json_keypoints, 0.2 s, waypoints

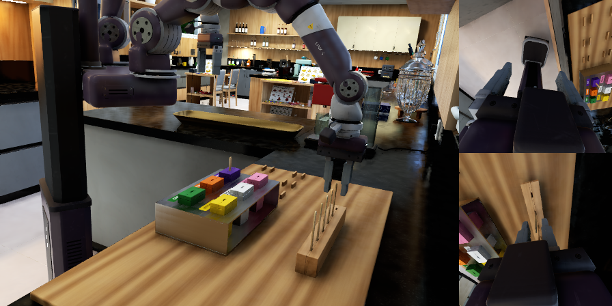R 330 -596 124, -1 0 -100, 49 -87 -1, 26. L 348 39 337, 0 0 -100, 0 -100 0, 94. Base. Camera -300 -1109 404, 53 80 -27, 84 -54 6
{"right": {"points": [330.7, -596.1, 243.7, 318.6, -575.6, 123.9, 341.4, -615.6, 123.6]}, "left": {"points": [348.1, 38.7, 457.1, 348.0, -18.1, 337.0, 348.0, 95.9, 337.2]}, "base": [0.0, 0.0, 0.000]}

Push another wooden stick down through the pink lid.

{"right": {"points": [331.2, -596.5, 243.4, 325.5, -587.4, 123.4, 335.4, -604.8, 123.3]}, "left": {"points": [348.3, 38.4, 457.1, 348.4, -18.3, 336.9, 348.3, 95.7, 337.2]}, "base": [0.0, 0.0, -0.001]}
